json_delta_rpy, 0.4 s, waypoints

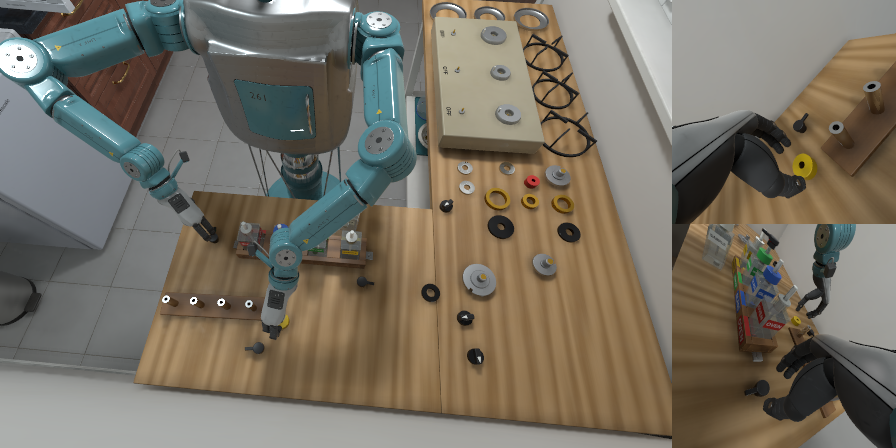R 435 -170 78, 0 0 -100, 68 74 0, 42, tips 15 18 124, 24 76 126, 6 76 126. L 639 79 65, 0 0 -100, -100 9 0, 47, tips 15 -16 125, 24 -78 125, 6 -78 126. Base. Camera 765 232 893, -42 -5 -90, -12 99 1

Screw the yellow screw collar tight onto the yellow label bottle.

{"right": {"position": {"x": 0.1, "y": 0.0, "z": 0.0}, "thumb": {"thumb_x": 0.1, "thumb_y": -0.2, "thumb_z": 0.0}, "index": {"index_x": 0.0, "index_y": 0.1, "index_z": 0.0}, "middle": {"middle_x": 0.0, "middle_y": 0.1, "middle_z": 0.0}}, "left": {"position": {"x": 6.8, "y": 0.0, "z": -34.8}, "rotation": {"roll": 0.0, "pitch": -0.1, "yaw": 0.0}, "grip": 0.44, "thumb": {"thumb_x": 0.0, "thumb_y": -3.0, "thumb_z": 0.0}, "index": {"index_x": 0.0, "index_y": 3.0, "index_z": 0.0}, "middle": {"middle_x": 0.0, "middle_y": 3.0, "middle_z": 0.0}}, "base": {"forward": -0.1, "left": 0.0, "turn_left": 0.0}}
